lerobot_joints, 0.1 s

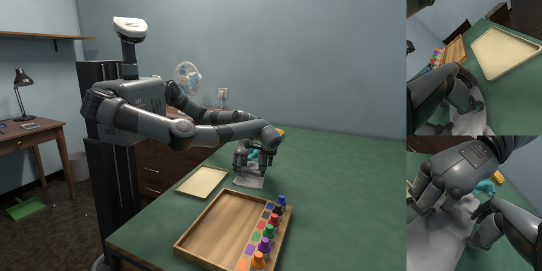R joints 72 -2 -54 43 86 -66 -53, 578 202 34, 0 -1 -100, -18 98 -1, 45, tips 17 16 124, 26 77 125, 6 77 124, -13 40 67. L joints 15 53 -19 116 86 -80 -50, 471 194 33, -1 0 -100, -3 100 0, 44, tips 17 -16 124, 26 -77 125, 6 -77 125, -13 -40 67. Torso joints 596. Base. Camera 729 -789 536, -39 86 -33, 91 41 0
{"right_j1.pos": 72.3, "right_j2.pos": -2.4, "right_j3.pos": -54.3, "right_j4.pos": 43.5, "right_j5.pos": 86.0, "right_j6.pos": -65.7, "right_j7.pos": -53.3, "right_grip.pos": 46, "right_thumb_x.pos": 16.6, "right_thumb_y.pos": 16.2, "right_thumb_z.pos": 123.7, "right_index_x.pos": 26.3, "right_index_y.pos": 77.0, "right_index_z.pos": 124.8, "right_middle_x.pos": 5.6, "right_middle_y.pos": 77.4, "right_middle_z.pos": 124.3, "right_ring_x.pos": -13.1, "right_ring_y.pos": 40.0, "right_ring_z.pos": 66.9, "left_j1.pos": 15.2, "left_j2.pos": 53.0, "left_j3.pos": -19.1, "left_j4.pos": 115.6, "left_j5.pos": 86.2, "left_j6.pos": -79.7, "left_j7.pos": -50.5, "left_grip.pos": 46, "left_thumb_x.pos": 17.0, "left_thumb_y.pos": -16.2, "left_thumb_z.pos": 123.8, "left_index_x.pos": 26.3, "left_index_y.pos": -76.8, "left_index_z.pos": 124.6, "left_middle_x.pos": 5.6, "left_middle_y.pos": -77.2, "left_middle_z.pos": 124.7, "left_ring_x.pos": -13.1, "left_ring_y.pos": -40.1, "left_ring_z.pos": 66.5, "t1.pos": 595.6, "forward.pos": 0.0, "left.pos": 0.0, "turn_left.pos": 0.0}

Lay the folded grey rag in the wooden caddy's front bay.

{"right_j1.pos": 76.5, "right_j2.pos": -6.2, "right_j3.pos": -56.4, "right_j4.pos": 33.9, "right_j5.pos": 93.5, "right_j6.pos": -67.2, "right_j7.pos": -63.5, "right_grip.pos": 46, "right_thumb_x.pos": 16.9, "right_thumb_y.pos": 16.0, "right_thumb_z.pos": 123.7, "right_index_x.pos": 26.5, "right_index_y.pos": 77.0, "right_index_z.pos": 124.8, "right_middle_x.pos": 5.6, "right_middle_y.pos": 77.4, "right_middle_z.pos": 124.3, "right_ring_x.pos": -13.3, "right_ring_y.pos": 40.0, "right_ring_z.pos": 66.3, "left_j1.pos": 15.7, "left_j2.pos": 52.0, "left_j3.pos": -20.5, "left_j4.pos": 114.7, "left_j5.pos": 84.8, "left_j6.pos": -78.8, "left_j7.pos": -50.2, "left_grip.pos": 46, "left_thumb_x.pos": 17.5, "left_thumb_y.pos": -15.7, "left_thumb_z.pos": 123.4, "left_index_x.pos": 26.2, "left_index_y.pos": -76.8, "left_index_z.pos": 124.6, "left_middle_x.pos": 5.6, "left_middle_y.pos": -77.2, "left_middle_z.pos": 124.6, "left_ring_x.pos": -13.3, "left_ring_y.pos": -40.1, "left_ring_z.pos": 67.2, "t1.pos": 596.3, "forward.pos": 0.0, "left.pos": 0.0, "turn_left.pos": 0.0}
